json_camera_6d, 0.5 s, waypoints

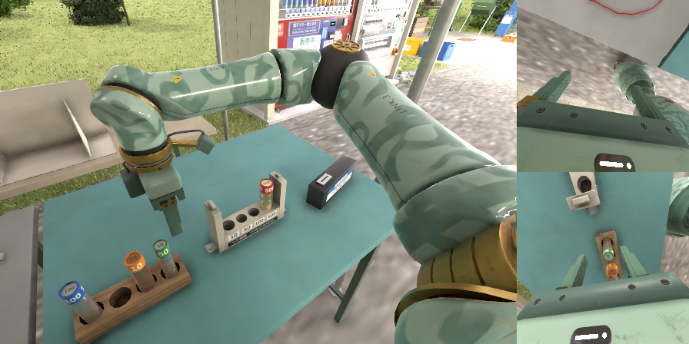R -161 79 433, 0 79 61, 57 50 -65, 60. L -494 282 -79, 0 79 61, 72 -42 55, 110. Base. Head -44 38. Camera 499, 0 -79 -61
{"right": {"position": [-0.161, 0.079, 0.433], "rotation": [0.818, -0.348, 0.458, 0.575, 0.502, -0.646], "gripper": 0.060}, "left": {"position": [-0.494, 0.282, -0.079], "rotation": [-0.690, -0.442, 0.574, 0.724, -0.420, 0.547], "gripper": 0.110}, "base": [0.000, 0.000, 0.000], "head": [-0.762, 0.656]}

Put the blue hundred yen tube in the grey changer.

{"right": {"position": [-0.300, 0.167, 0.365], "rotation": [0.817, -0.345, 0.462, 0.576, 0.499, -0.647], "gripper": 0.060}, "left": {"position": [-0.494, 0.282, -0.079], "rotation": [-0.690, -0.442, 0.573, 0.724, -0.421, 0.547], "gripper": 0.110}, "base": [0.000, 0.000, 0.000], "head": [-0.761, 0.656]}
